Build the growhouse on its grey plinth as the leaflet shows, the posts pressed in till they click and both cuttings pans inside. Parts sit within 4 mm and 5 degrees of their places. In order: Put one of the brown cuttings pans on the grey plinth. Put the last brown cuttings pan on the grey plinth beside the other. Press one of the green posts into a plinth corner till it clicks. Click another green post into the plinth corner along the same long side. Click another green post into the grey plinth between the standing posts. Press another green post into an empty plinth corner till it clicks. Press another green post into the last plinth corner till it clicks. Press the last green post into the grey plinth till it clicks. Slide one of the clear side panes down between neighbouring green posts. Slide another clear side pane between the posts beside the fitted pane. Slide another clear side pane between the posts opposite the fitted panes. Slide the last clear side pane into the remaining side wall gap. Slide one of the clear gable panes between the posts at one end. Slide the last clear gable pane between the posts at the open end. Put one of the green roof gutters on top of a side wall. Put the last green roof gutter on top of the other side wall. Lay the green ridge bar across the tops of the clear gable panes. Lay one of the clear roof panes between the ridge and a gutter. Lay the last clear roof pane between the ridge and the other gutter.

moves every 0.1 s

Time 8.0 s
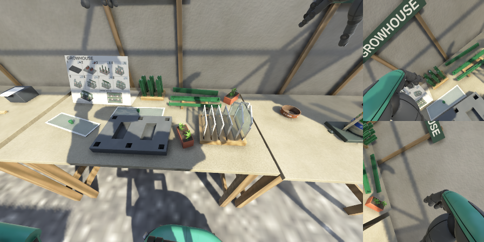C544 R601518355525588539456474586096t515488623i521606624m504606625r487607622l472604602e620519244 L449498358500600500487500401096t515512623i521394624m504394625r487393622l472396602e408515296 E507537

R516540468476511518500
R512533471480509515500
R508524476484507511500
R506518480487506508500
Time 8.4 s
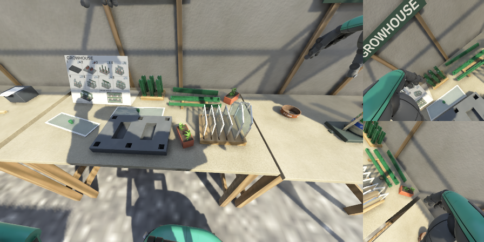C544 R605533341506599509473493596096t515488623i521606624m504606625r487607622l472604602e622522239 L449498358500600501487501401096t515512623i521394624m504394625r487393622l472396602e408515296 E507537

R503511486491504506500
R502506492495502503500
R500502497498501501500
hold
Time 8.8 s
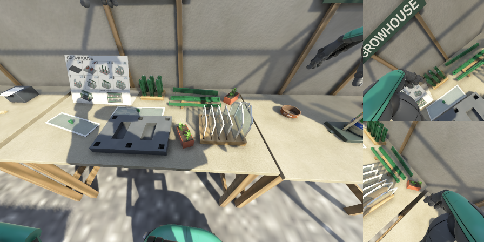C544 R606537336500600500478500597096t515488623i521606624m504606625r487607622l472604602e622523238 L449498358500600501487501401096t515512623i521394624m504394625r487393622l472396602e408515296 E507537

hold
hold
hold
L505507499500501500500t500498501i500502501m500503500r500503500l500502501e496503499
L510516497500503500500t500492501i500508501m500508500r500508500l500506503e490505496
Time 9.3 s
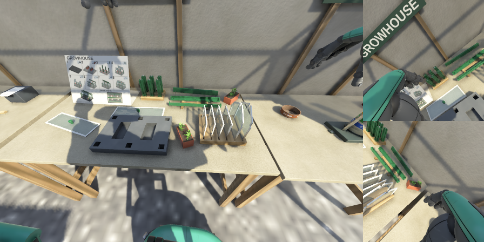C544 R606537336500600500478500598096t515488623i521606624m504606625r487607622l472604602e622523238 L449499358500600501486501401096t515512623i521395624m504394625r487394622l472396603e407516296 E507537

L517528496500507500500t500489501i500511501m500512500r500512500l500508504e484508493
L522539495500510500500t500488500i500513500m500512500r500512500e484517494
L525545495499513500500t500494500i500504500m500501500r500506500l501505502e488523497
L527547495499515500500t500484501i500507501m500504500r500506500l501506503
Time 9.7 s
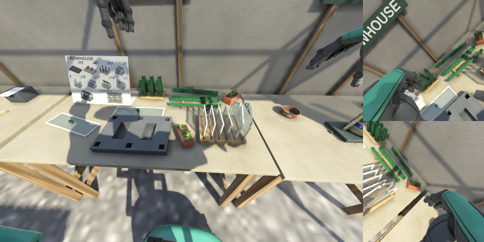C544 R606537336500600500478500598096t515488623i521606624m504606625r487607622l472604602e622523238 L458514356500600500473500404076t515498624i521409625m504407625r488407622l472404607e401522294 E507537

L528547495500516500500t500496500i500502500r500502500
L527547494500517500500i500503500m500505500r500503500
L527546494500518500500t500495500i500501500r500502500
L528546494499519499500t501474497i500512500m500507500
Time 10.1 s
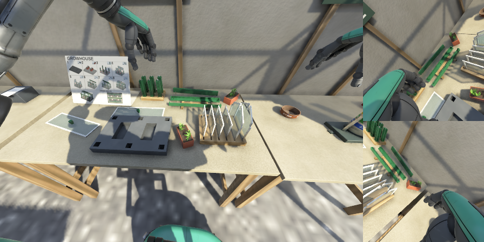C544 R606537337500600500478500597096t515488623i521606624m504606625r487607622l472604602e622523238 L470534354499600501450500414066t515492625i521412626m504410625r488411622l473409609e399533293 E507537

L528545494499519499500t500497500i500501500m500501500
L528544494500519500500t500510500m500501500
L527544494500518500500
L527545493500518500500
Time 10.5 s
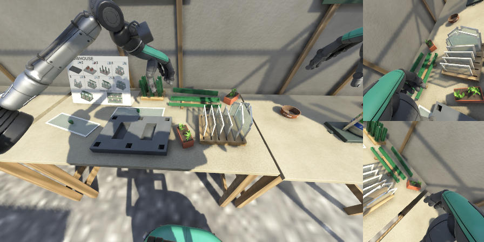C544 R606537337500600500478500597096t515488623i521606624m504606625r487607622l472604602e622523238 L482554351499600500428499431063t515491625i521413626m504413625r488412622l473409609e401543294 E507537

L526547493500518499500
L524548493500518499500
L522550493499517500500
L520550493500515500500
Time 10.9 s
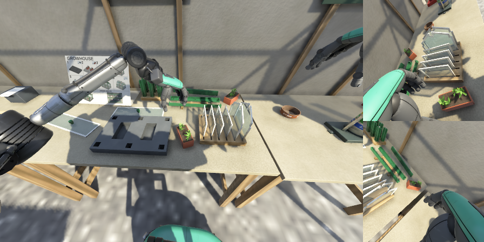C544 R606537337500600500478500597096t515488623i521606624m504606625r487607622l472604602e622523238 L492574348499600500412499452066t515494625i521413626m504413625r488412622l473409609e404553294 E507537

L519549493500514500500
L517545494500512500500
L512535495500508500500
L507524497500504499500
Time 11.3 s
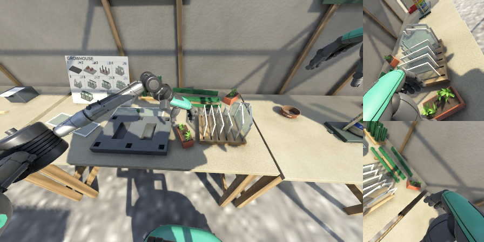C544 R606537337500600500478500597096t515488623i521606624m504606625r487607622l472604602e622523238 L500593345499600500405499468066t515494625i521413626m504413625r488412622l473409609e408561293 E507537

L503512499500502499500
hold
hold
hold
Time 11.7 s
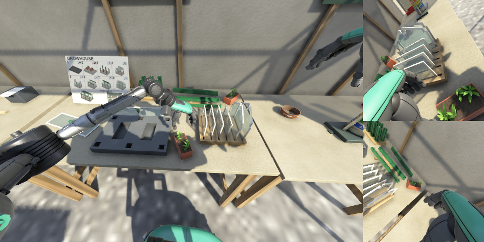C544 R606537337500600500478500597096t515488623i521606624m504606625r487607622l472604602e622523238 L500597345500600500405500470066t515494625i521413626m504413625r488412622l473409609e409562293 E507537

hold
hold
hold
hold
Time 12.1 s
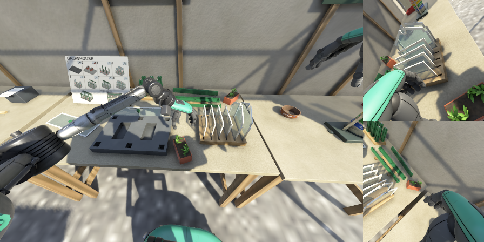C544 R606537337500600500478500597096t515488623i521606624m504606625r487607622l472604602e622523238 L500597345500600500405500470066t515494625i521413626m504413625r488412622l473409609e409562293 E507537

L499494495
L497488489
L495484479
L494485470
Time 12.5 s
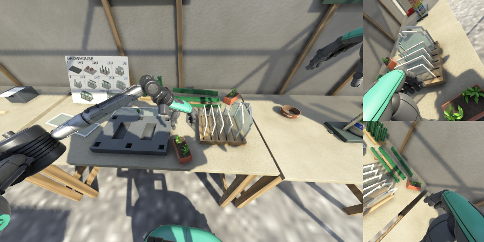C544 R606537336500600500478500597096t515488623i521606624m504606625r487607622l472604602e622523238 L499592340500600500405500470066t515494625i521413626m504413625r488412622l473409609e406561291 E507537

L494497466500499501500e481496489
L495509467
L496515476
L498513486
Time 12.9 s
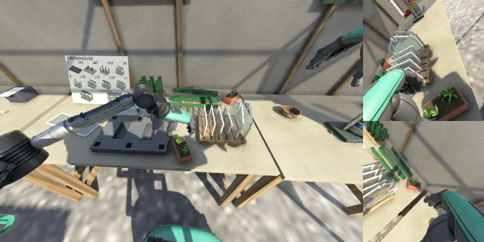C544 R606537336500600500478500597096t515488623i521606624m504606625r487607622l472604602e622523238 L497594328499600500405499469066t515494625i521413626m504413625r488412622l473409609e399561287 E507537

L500508494
hold
hold
hold
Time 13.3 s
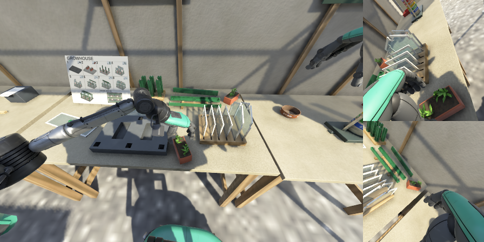C544 R606537336500600500478500597096t515488623i521606624m504606625r487607622l472604602e622523238 L497596326499600500405499469066t515494625i521413626m504413625r488412622l473409609e398561286 E507537

L501506500500501499500
L502514500
L501518500
L500518499
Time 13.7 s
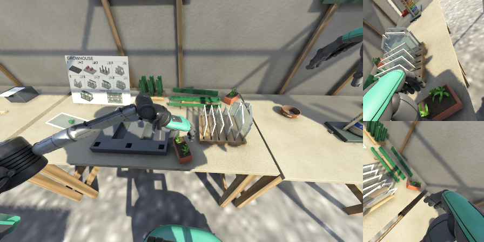C544 R606537336500600500478500597096t515488623i521606624m504606625r487607622l472604602e622523238 L497602326500600500405500470066t515494625i521413626m504413625r488412622l473409609e398563285 E507537

L500518500
L500519500
L500518500
L500515500
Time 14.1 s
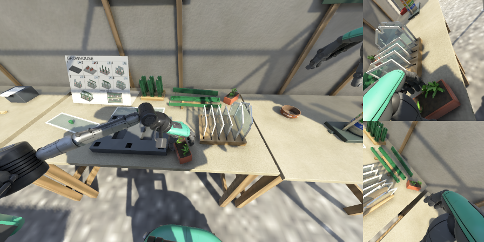C544 R606537336500600500478500597096t515488623i521606624m504606625r487607622l472604602e622523238 L497610326500600500405500470066t515494625i521413626m504413625r488412622l473409609e398566283 E507537

L500509499
hold
hold
Lt500498500i500501500m500503500r500503500l500504501
Lt500495500i500503500m500505500r500505500l500506501
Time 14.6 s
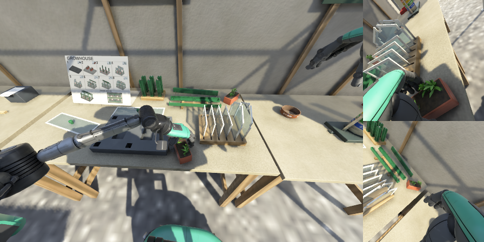C544 R606537336500600500478500597096t515488623i521606624m504606625r487607622l472604602e622523238 L498611326500600500405500470065t515494625i521413626m504413625r488412622l473410609e399567283 E507537

Lm500505500r500505500
Lt500496500i500503500m500505500r500505500l500504500
Lt500496500i500504500m500505500r500505500l500503499
Lt500496500m500505500r500505500l500503499
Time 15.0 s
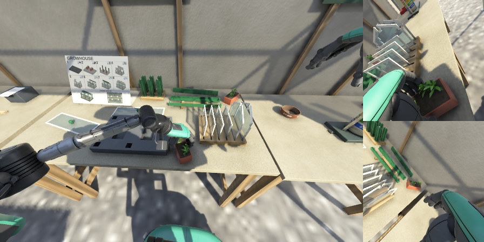C544 R606537336500600500478500597096t515488623i521606624m504606625r487607622l472604602e622523238 L498611326500600500405500470055t515488625i521417626m504419625r488419622l473418609e398567283 E507537

Lt500496500i500504500m500500499r500505500l500504500
Lt500501500i500505500m500499500r500505500l500506500
Li500505500r499500500l500506500
Lt499499499i500501499r500501500l500502500
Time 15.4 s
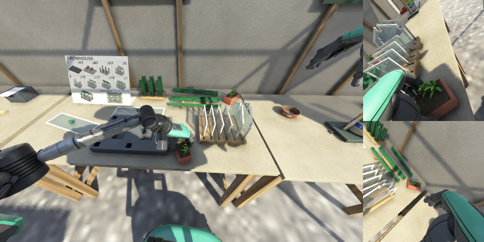C544 R606537336500600500478500597096t515488623i521606624m504606625r487607622l472604602e622523238 L497611326500600500405500470053t516489625i521422626m504420625r487423622l473424609e399567283 E507537

Lt500488499i500503499m500503499
Lt501480497i500507499m500505499r501502500
Lt501477497i500510499m500506499r500503499
Li500511498r500504499
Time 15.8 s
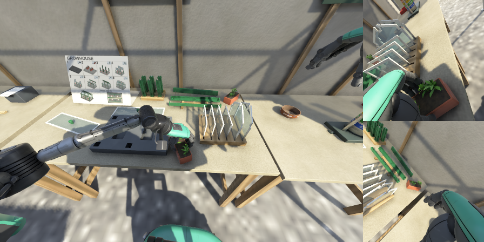C544 R606537336500600500478500597096t515488623i521606624m504606625r487607622l472604602e622523238 L498611326500600500405500470049t516485624i521421625m504421625r488422622l473424609e399567283 E507537

Lt501478496i500514498m500507499l500502500
hold
hold
L499492500t500478496
L498482501
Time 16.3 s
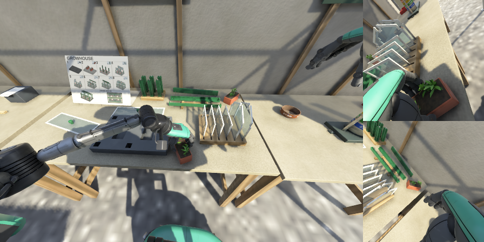C544 R606537336500600500478500597096t515488623i521606624m504606625r487607622l472604602e622523238 L497610326500600500405500470049t516485624i521421625m504422625r487422621l473425609e398566283 E507537

L494470504500502499500
L487462506500503499500
L475464511500505500500
L464471515500506500500
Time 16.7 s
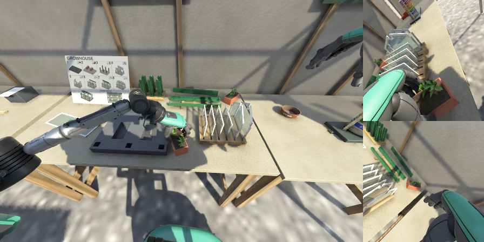C544 R606537336500600500478500597096t515488623i521606624m504606625r487607622l472604602e622523238 L491597329501600500404501474049t516485624i521421625m504422625r487422621l473425609e395561283 E507537

L457481519500507500500
L454489521500508500500
L453494521500508500500e487489491
L453497521500508500500e490490493
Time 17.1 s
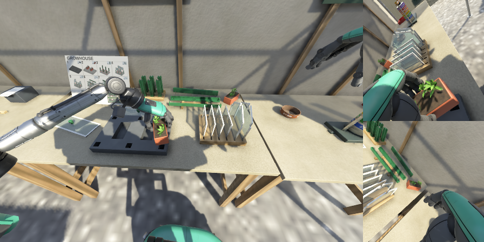C544 R606537336500600500478500597096t515488623i521606624m504606625r487607622l472604602e622523238 L473591338501600500401501485049t516485624i521422625m504422625r487422621l473425609e388555279 E507537

L453499520500508500500
L452501518500509500500
L451504516500508501500
L451506515500508501500
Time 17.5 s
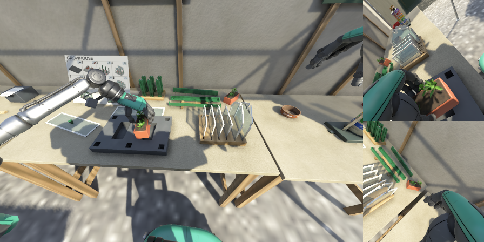C544 R606537336500600500478500597096t515488623i521606624m504606625r487607622l472604602e622523238 L452592346501600500400501497049t516485624i521422625m504422625r487422621l473425609e386553276 E507537

L451507513500507501500
L452508512500506500500
L454509511500505500500
L458509510500504501500
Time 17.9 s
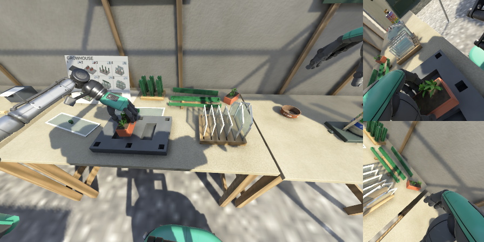C544 R606537336500600500478500597096t515488623i521606624m504606625r487607622l472604602e622523238 L431596351502600500400502506049t516485624i521422625m504422625r487422621l473425609e386553276 E507537

L468507508500502501500e502497504
L479506505e501497503
L490503503
L497501500
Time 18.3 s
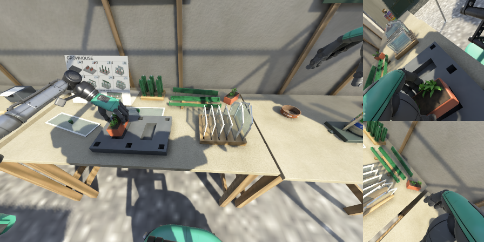C544 R606537336500600500478500598096t515488623i521606624m504606625r487607622l472604602e622523238 L421599354501600500400501508049t516485624i521422625m504422625r487422621l473425609e387553278 E507537

hold
hold
L501501501500502501500
L501504502499503501500
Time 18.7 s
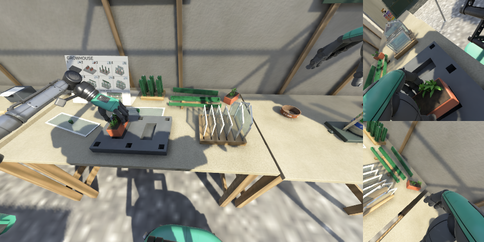C544 R606537336500600500478500597096t515488623i521606624m504606625r487607622l472604602e622523238 L421599354500600500400500509049t516485624i521422625m504422625r487422621l473425609e387553278 E507537

L501507501499503501500
L501509500
L500512500
L499515500
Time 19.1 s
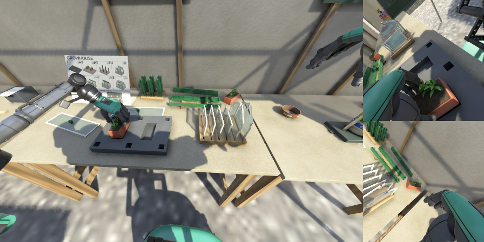C544 R606537336500600500478500597096t515488623i521606624m504606625r487607622l472604602e622523238 L421603355499600499401500511049t516485624i521422625m504422625r487422621l473425609e388554279 E507537

L500515500
L501512500t499478496
L500508500
L500506499
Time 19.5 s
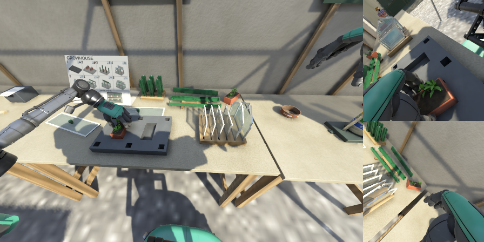C544 R606537336500600500478500597096t515488623i521606624m504606625r487607622l472604602e622523238 L421609355499600499401500511049t516485624i521422625m504422625r487422621l473425609e389556279 E507537

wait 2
L499500500
hold
Lt500483497i499509499m501505499r500503500
Lt500494500i500503500m500502500r500501500
Lt500501500i500499500m500499500r500499500l500499500
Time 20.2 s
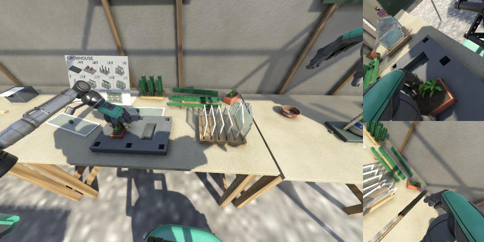C544 R606537336500600500478500597096t515488623i521606624m504606625r487607622l472604602e622523238 L421610355499600499401500511050t516486625i521421625m504421625r487422622l473425609e389556279 E507537

Lt500501500l500498500
Lt500501500i500498500m500498500r500498500l500497500
Lt500502500i500498500m500497500r500497500l500497500
Lt500505500i500494500m500494500r500494500l500493500
Lt500506500r500493500l500491500
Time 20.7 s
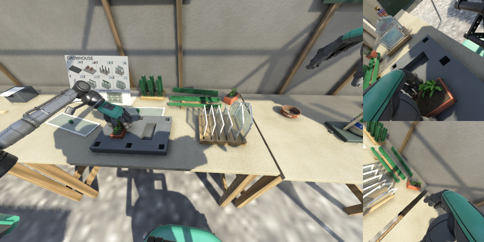C544 R606537336500600500478500597096t515488623i521606624m504606625r487607622l472604602e622523238 L421610355499600499401499511060t516491625i521416625m504416625r487417622l473419609e389556279 E507537

Lt499504500
Lt499501500
L500499500m500499500l500499500
L500492500l500499500
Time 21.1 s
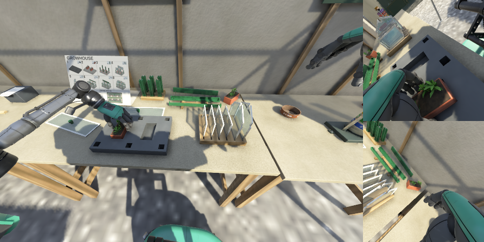C544 R606537336500600500478500597096t515488623i521606624m504606625r487607622l472604602e622523238 L421609355499600499401500511064t515493625i521414625m504414625r487413622l472413609e389556279 E507537

L500483500l500498500
L500475500
L500471499500498500500l500499500
L500467500500493500500
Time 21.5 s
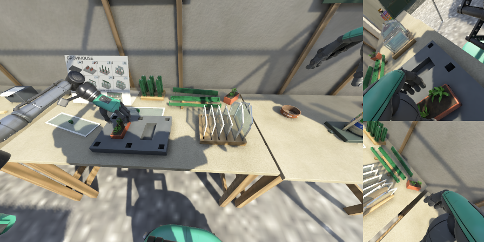C544 R606537336500600500478500597096t515488623i521606624m504606625r487607622l472604602e622523238 L421599355499600500400499509064t515493625i521414625m504414625r487413622l472411609e388554279 E507537

L499465500500488500500
L498466500500485499500e488486489
L496468500500484499500
L495472500500483500500
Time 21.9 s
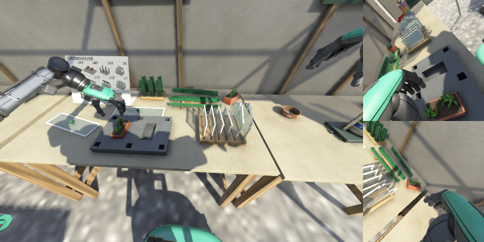C544 R606537337500600500478500597096t515488623i521606624m504606625r487607622l472604602e622523238 L420585355500600499401500487064t515493625i521414625m504414625r487413622l472411609e383549275 E507537

L494474501500482500500
L492476502500482500500
L490476502501483500500
L489477502501483500500
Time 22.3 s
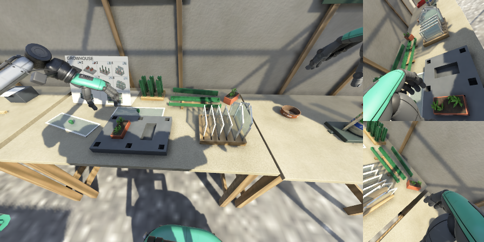C544 R606537336500600500478500597096t515488623i521606624m504606625r487607622l472604602e622523238 L417574356500600500408500462064t515493625i521414625m504414625r487413622l472411609e379545270 E507537

L489478502500483499500
L489479501500482499500
L489479501500482500500
L489478501500483500500
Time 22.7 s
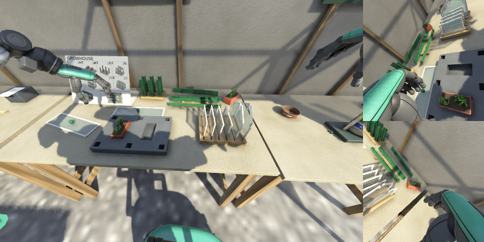C544 R606537336500600500478500597096t515488623i521606624m504606625r487607622l472604602e622523238 L412565356501600500421501439064t515493625i521414625m504414625r487413622l472411609e377541266 E507537

L489477501500483500500
L488476502501483500500
L488475502501483500500
L488473502500483500500
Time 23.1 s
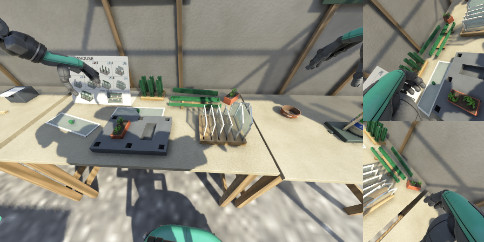C544 R606537336500600500478500597096t515488623i521606624m504606625r487607622l472604602e622523238 L407555357501600501439501421064t515493625i521414625m504414625r487413622l472411609e375538263 E507537

L488472502500483500500
L489475502500486500500
L492480501500491501500
L496489500500496501500
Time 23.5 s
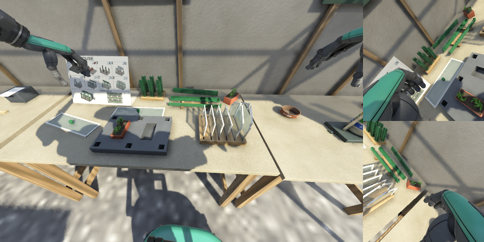C544 R606537336500600500478500597096t515488623i521606624m504606625r487607622l472604602e622523238 L403545358501600501454501411064t515493625i521414625m504414625r487413622l472411609e376536264 E507537

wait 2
L500500500500500500500
hold
B502500502
B507500508
B514501517
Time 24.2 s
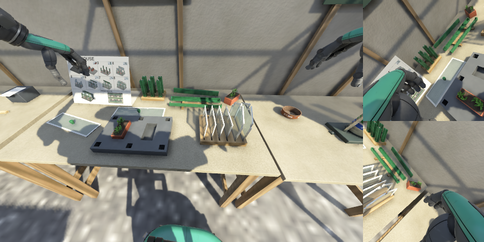C544 R606537337500600501478500598096t515488623i521606624m504606625r487607622l472604602e622523238 L403545358500600501454501411064t515493625i521414625m504414625r487413622l472411609e376536265 E507537

B522502526
B528503534
B533503540
B536503543
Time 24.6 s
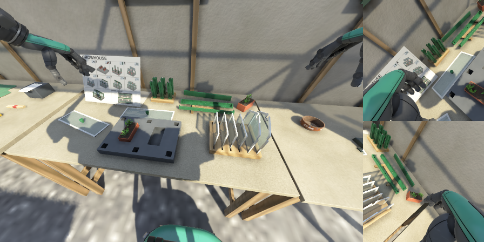C544 R606537336500600500478500597096t515488623i521606624m504606625r487607622l472604602e622523238 L403545358500600501454501411064t515493625i521414625m504414625r487413622l472411609e376536265 E507537

B538503545
B538503546
B536503544
B533503540
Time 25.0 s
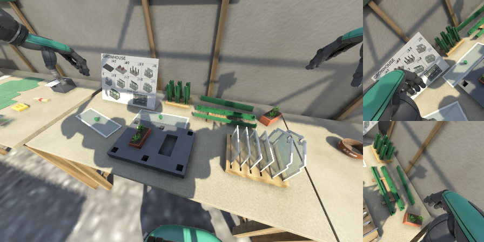C544 R606537336500600500478500597096t515488623i521606624m504606625r487607622l472604602e622523237 L403545358500600501454501411064t515493625i521414625m504414625r487413622l472411609e375536264 E507537

L499499499 B529503535
B523502528
B515501519
R501499497 B508501510
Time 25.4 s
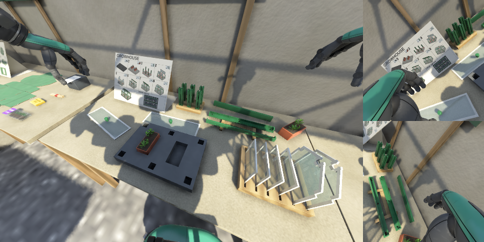C544 R606537336500600500478500597096t515488623i521606624m504606625r487607622l472604602e623523237 L403545358501600500454501411064t515493625i521414625m504414625r487413622l472411609e376536264 E507537

hold
hold
hold
hold
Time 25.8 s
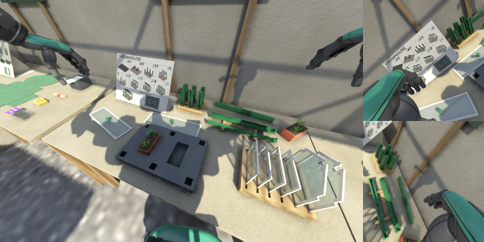C544 R606537337500600500478500597096t515488623i521606624m504606625r487607622l472604602e622523238 L403545358500600501454501411064t515493625i521414625m504414625r487413622l472411609e376536265 E507537

hold
R504508503t500503501i500497501m500497500r500497500l500498501
R509517505500499500500t500508501i500492501m500491500r500491500l500494503
R516530508500497500500t500512501i500489501m500488500r500488500l500492504
